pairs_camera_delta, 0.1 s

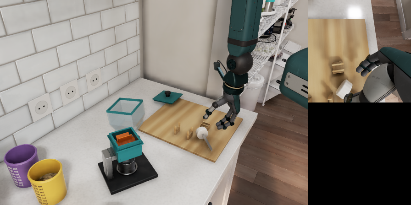R 208 63 916, -63 68 37, 76 45 46, 53, tips 15 13 124, 21 80 125, 4 81 125. Base. Camera 613, 0 -85 -52

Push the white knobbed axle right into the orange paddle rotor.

position x=-14 y=+15 z=+8 rotation rx=+0.8 ry=+0.5 rz=+1.1 grip=+2 thumb thumb_x=+0 thumb_y=-1 thumb_z=+0 index index_x=+0 index_y=+1 index_z=+0 middle middle_x=+0 middle_y=+1 middle_z=+0 | base forward=+0 left=+0 turn_left=+0.0
